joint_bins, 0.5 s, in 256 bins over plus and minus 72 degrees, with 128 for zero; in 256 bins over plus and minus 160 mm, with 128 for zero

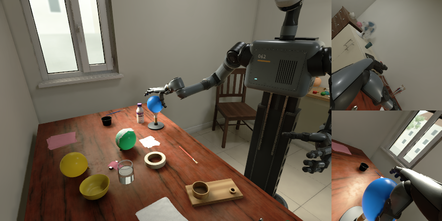R joints -32 39 14 115 -13 -76 84, 329 -637 193, 7 -33 -94, 19 -92 34, 96, tips 17 -37 107, 32 130 106, 6 131 107, -20 131 104. L joints -26 13 4 122 -108 15 -144, 508 213 327, 69 -72 0, -72 -69 4, 96, tips 17 13 122, 29 -106 124, 6 -107 125, -18 -107 121. Torso joints 726. Base. Camera 1113 277 648, -64 -66 -40, -72 70 -1

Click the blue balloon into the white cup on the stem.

130 127 121 120 122 133 135 255 128 128 128 128 128 128 128 128 128 128 128 128 128 128 128 128 128 128 128 255 128 128 128 128 128 128 128 128 128 128 128 128 128 128 128 128
